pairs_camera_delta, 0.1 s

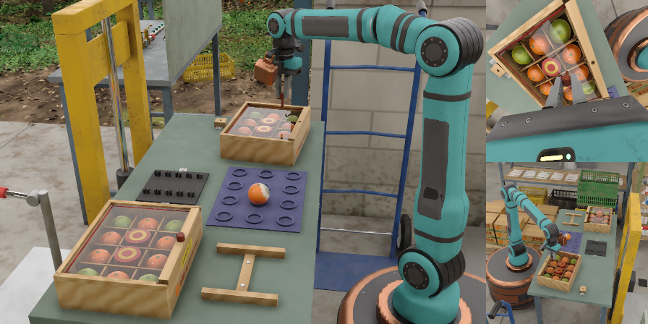R 127 -221 1730, 1 89 46, 86 23 -46, 17. Base. Camera 1570, -2 -89 -46

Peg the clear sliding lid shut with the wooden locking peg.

position x=+45 y=+25 z=-22 rotation rx=-0.2 ry=+0.2 rz=-0.3 grip=-17 | base forward=+0 left=+0 turn_left=+0.0
